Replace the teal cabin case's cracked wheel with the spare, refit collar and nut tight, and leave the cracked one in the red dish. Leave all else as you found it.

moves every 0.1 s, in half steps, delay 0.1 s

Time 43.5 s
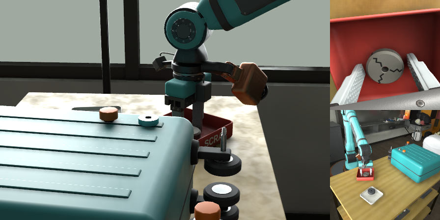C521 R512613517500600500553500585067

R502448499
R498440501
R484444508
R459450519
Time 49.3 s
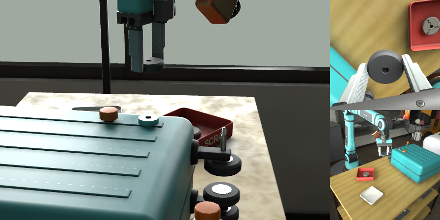C521 R496565479500600501554500584052

R562490381499496498500
R560496382499496498500
R560498382
R560502382497496500500
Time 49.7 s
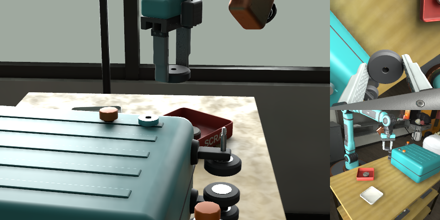C521 R506564461500600501552499585052

R560502382
R557508387497496500500
R553512398499496498500
R540518423499496498500
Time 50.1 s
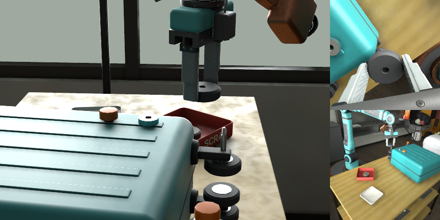C521 R517565438500600501551500586052

R526518450500496500500
R514512476
hold
hold
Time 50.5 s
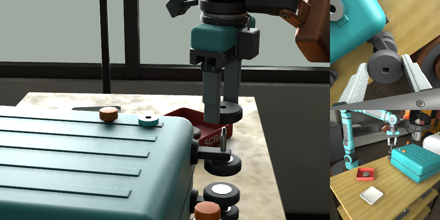C521 R520568431500600501549499587052

R501498502
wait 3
R501498502
R501498504
hold
hold
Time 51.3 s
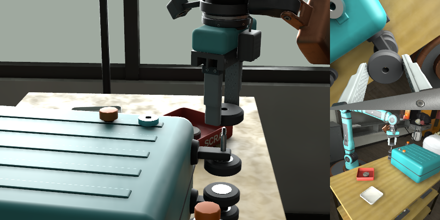C521 R520568432500600501549499587052

hold
R503506500
R503516500
R503524500
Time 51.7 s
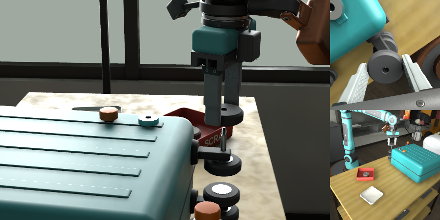C521 R520570432500600501549499587052

R503526500
R503526500
R501526502
R501526502
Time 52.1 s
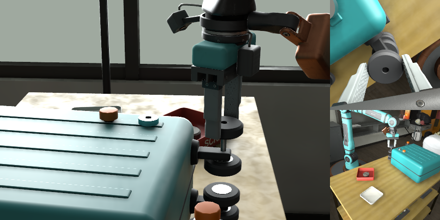C521 R520574432500600501549499587052

R501526502
R501526502
R503524500
R503516500
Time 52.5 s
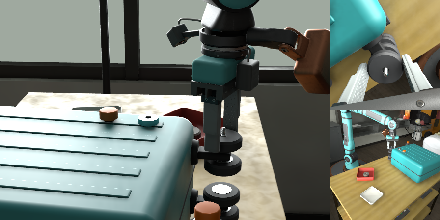C521 R520580432500600501549499587052

hold
R501502502
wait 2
R501502502500500500515
hold
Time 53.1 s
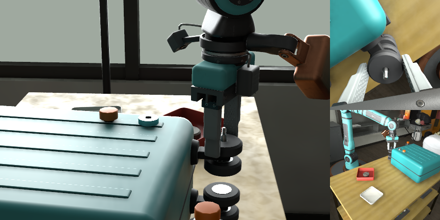C521 R520580432500600500549500587067

hold
hold
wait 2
R501480502
R501462502
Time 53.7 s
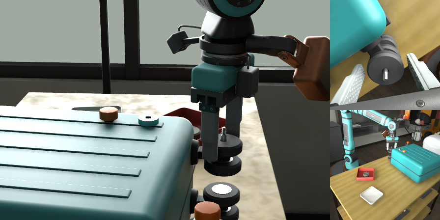C521 R520580432500600500549500587067

R503444500
R500436500500500500475
R483436501
R463442502
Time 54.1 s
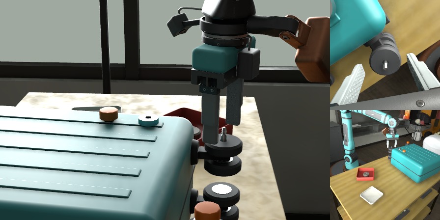C521 R520571432500600500549500587048

R430460504
R407476505
R400490505
R406496506
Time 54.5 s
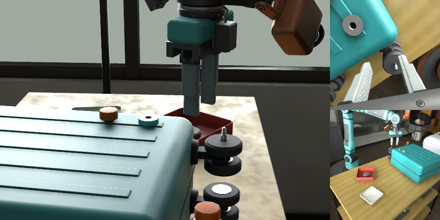C521 R507565432500600500549499587042

R430498504
R451498504
R476498502
hold
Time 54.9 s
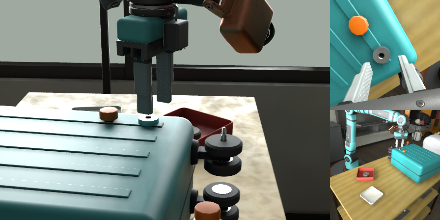C521 R495565433500600500549499587042

hold
hold
R501510502
R503522503
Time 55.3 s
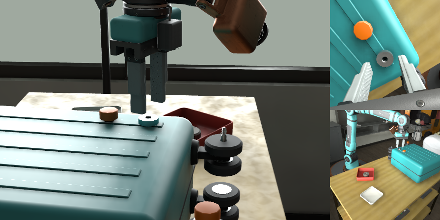C521 R494565433500600500549500587042

R503526503
R503520503
R501512502
R501508502
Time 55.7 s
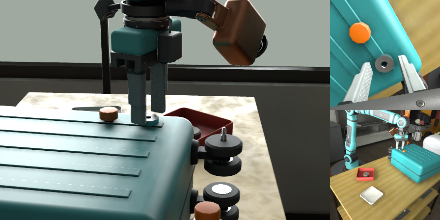C521 R494569433500600500549500587042

hold
R503500500
hold
R503498500500500500460
R501498502500500500460
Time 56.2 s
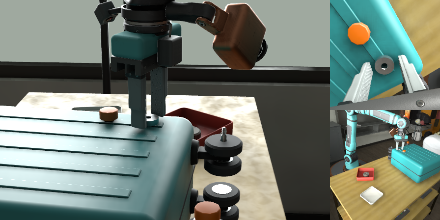C521 R494570433500600500549500587032

R501498502500500500460
R501498502498500501490
R501498502498500501490
R503498500500500500490
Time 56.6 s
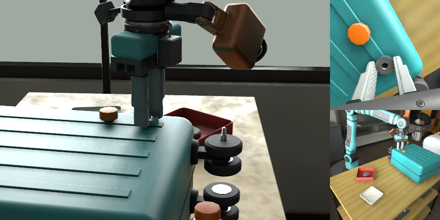C521 R494570433500600500549500587027

hold
hold
R501498502
hold
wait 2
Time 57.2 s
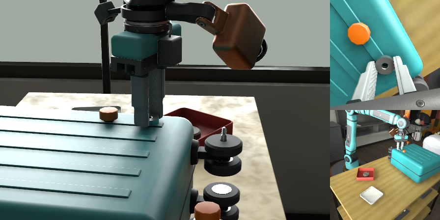C521 R494570433500600500549500587027

R501492502
R506484501
R523472499
R546466498
R580470496
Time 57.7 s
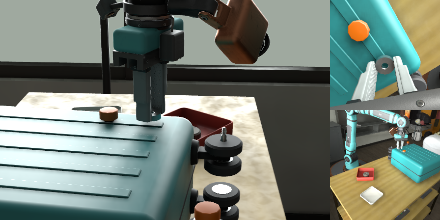C521 R497567433500600500549500587027

R605482495
R614496493
R604508494
R574518498
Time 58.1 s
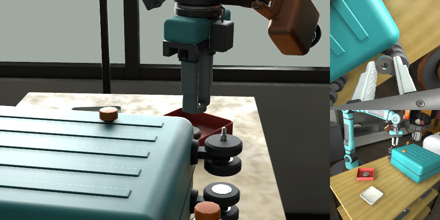C521 R517566432500600500549500587027

R544524500
R520518499
R507508499
hold
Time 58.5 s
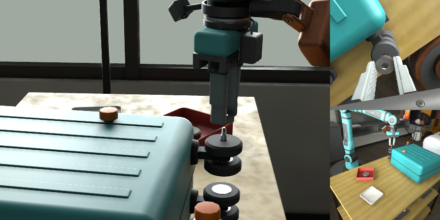C521 R521569431500600500549500587027

hold
R501504502
R503510503
R503518503
R503520500
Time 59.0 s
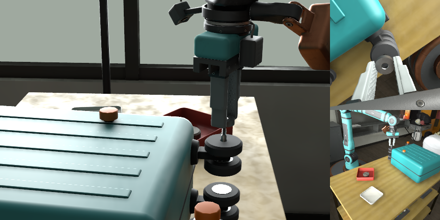C521 R521571432500600500549500587027

R502520499
R502520499
R501520502
R503520503
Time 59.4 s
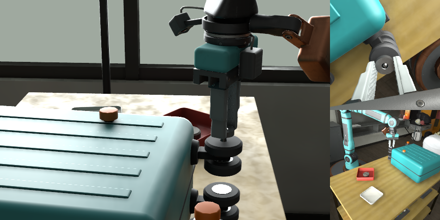C521 R521575431500600500549500587027

hold
R501504502
hold
hold
R501500502500500500515
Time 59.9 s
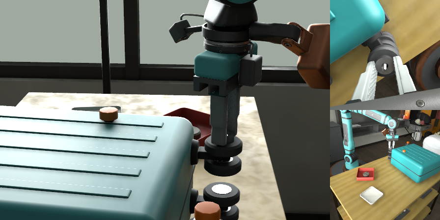C521 R521576431500600500549500587027

hold
hold
R503498500
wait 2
R500472500
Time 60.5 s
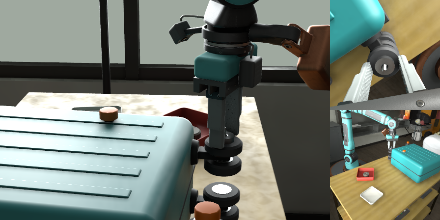C521 R521577431500600500549499587042

R498448501
R484426503498496501500
R463426505500492500500
R425444508500490500500
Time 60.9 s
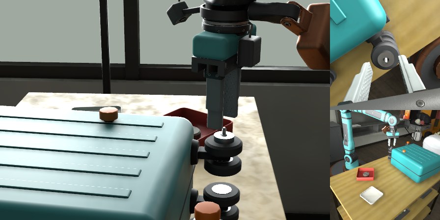C521 R519567432500600500547500588042

R396468509500490500500
R377488512500490500500
R373496513500488500500
R378498513501488502500
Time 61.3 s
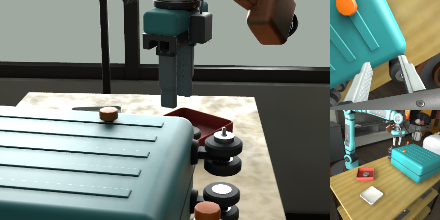C521 R498563433501600500541500591042

R390498511501488502500
R414498509500490503500
R441498508498490501500
R471498506
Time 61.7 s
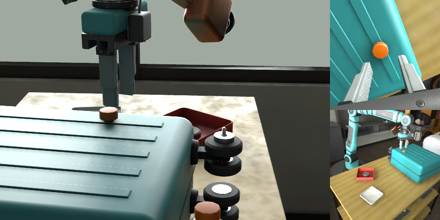C521 R482563435501600500535500594042

hold
R498496501
R501496502501500502500
hold
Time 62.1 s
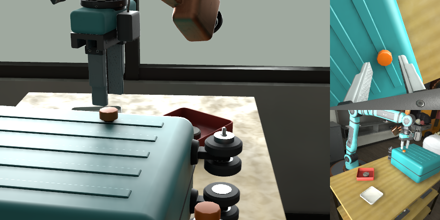C521 R480563435500600500534500594042

hold
R503510500
R503524500
R503534500
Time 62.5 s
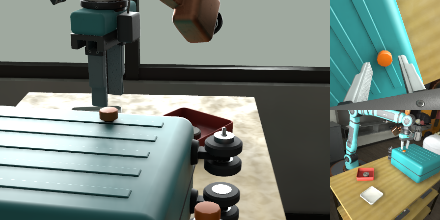C521 R480565435500600500534500594042

R501532502
R501522502
R501514502
hold
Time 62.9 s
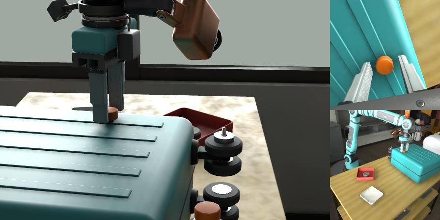C521 R480570435500600500534500594042

hold
hold
R501498502500500500460
R501498502500500500460
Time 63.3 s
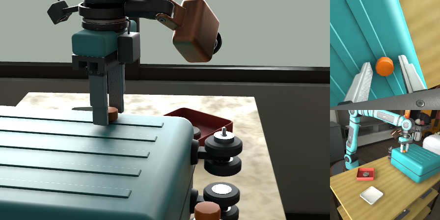C521 R480570435500600500534500594026

R501498502500500500470
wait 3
R503492500
R506484501500498500500
R526472499500490500500
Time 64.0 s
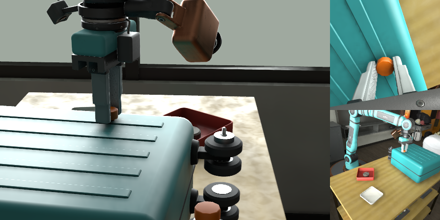C521 R480569435500600500533500594026

R551464496500480500500
R587468492498472501500
R613480489500470500500
R629492489500470500500
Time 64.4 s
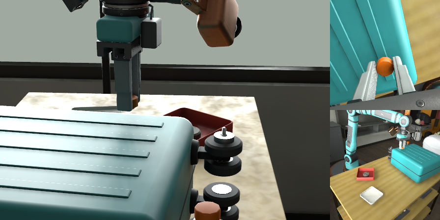C521 R495564434500600500517500599026

R633498488500472500500
R626504488499472498500
R614510490499470498500
R583518493500470497500
